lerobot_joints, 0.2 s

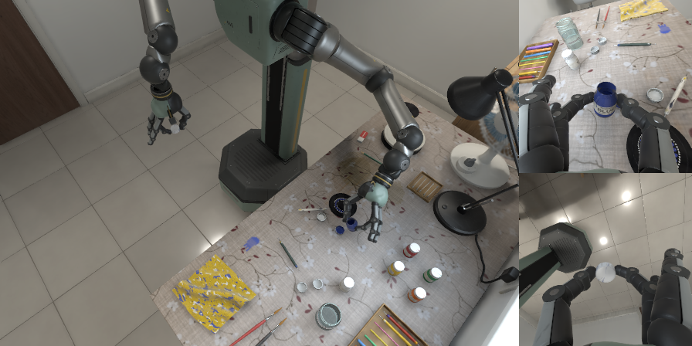R joints 129 -11 -127 87 -45 40 -154, 502 97 206, 0 0 -100, 97 -26 0, 24, tips 0 -22 144, 23 89 140, 0 20 146, -23 78 145. L joints -52 26 70 100 -55 8 114, 257 686 70, 83 11 -55, -4 -97 -25, 27, tips 0 23 144, 23 -78 145, 0 -21 146, -23 -78 145. Torso joints 668. Camera 753 789 965, -37 -41 -83, -74 67 0
{"right_j1.pos": 128.8, "right_j2.pos": -11.5, "right_j3.pos": -127.4, "right_j4.pos": 86.6, "right_j5.pos": -45.2, "right_j6.pos": 40.5, "right_j7.pos": -153.6, "right_grip.pos": 19, "right_thumb_x.pos": 0.0, "right_thumb_y.pos": -21.9, "right_thumb_z.pos": 144.3, "right_index_x.pos": 23.0, "right_index_y.pos": 88.7, "right_index_z.pos": 140.2, "right_middle_x.pos": 0.0, "right_middle_y.pos": 20.0, "right_middle_z.pos": 145.9, "right_ring_x.pos": -23.0, "right_ring_y.pos": 78.5, "right_ring_z.pos": 145.1, "left_j1.pos": -52.0, "left_j2.pos": 25.9, "left_j3.pos": 70.5, "left_j4.pos": 100.5, "left_j5.pos": -54.8, "left_j6.pos": 7.8, "left_j7.pos": 114.2, "left_grip.pos": 21, "left_thumb_x.pos": 0.0, "left_thumb_y.pos": 23.3, "left_thumb_z.pos": 144.1, "left_index_x.pos": 23.0, "left_index_y.pos": -78.1, "left_index_z.pos": 144.7, "left_middle_x.pos": 0.0, "left_middle_y.pos": -21.2, "left_middle_z.pos": 145.8, "left_ring_x.pos": -23.0, "left_ring_y.pos": -77.8, "left_ring_z.pos": 145.0, "t1.pos": 668.4}

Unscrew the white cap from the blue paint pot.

{"right_j1.pos": 128.8, "right_j2.pos": -11.5, "right_j3.pos": -127.4, "right_j4.pos": 86.6, "right_j5.pos": -45.2, "right_j6.pos": 40.5, "right_j7.pos": -153.5, "right_grip.pos": 7, "right_thumb_x.pos": 0.0, "right_thumb_y.pos": -7.7, "right_thumb_z.pos": 139.5, "right_index_x.pos": 23.0, "right_index_y.pos": 89.0, "right_index_z.pos": 140.4, "right_middle_x.pos": 0.0, "right_middle_y.pos": -1.2, "right_middle_z.pos": 137.8, "right_ring_x.pos": -23.0, "right_ring_y.pos": 78.4, "right_ring_z.pos": 145.2, "left_j1.pos": -49.7, "left_j2.pos": 25.6, "left_j3.pos": 71.3, "left_j4.pos": 106.0, "left_j5.pos": -58.6, "left_j6.pos": -5.9, "left_j7.pos": 111.4, "left_grip.pos": 9, "left_thumb_x.pos": 0.0, "left_thumb_y.pos": -3.2, "left_thumb_z.pos": 132.3, "left_index_x.pos": 23.0, "left_index_y.pos": -78.6, "left_index_z.pos": 144.5, "left_middle_x.pos": 0.0, "left_middle_y.pos": 18.8, "left_middle_z.pos": 123.8, "left_ring_x.pos": -23.0, "left_ring_y.pos": -78.4, "left_ring_z.pos": 144.7, "t1.pos": 668.2}
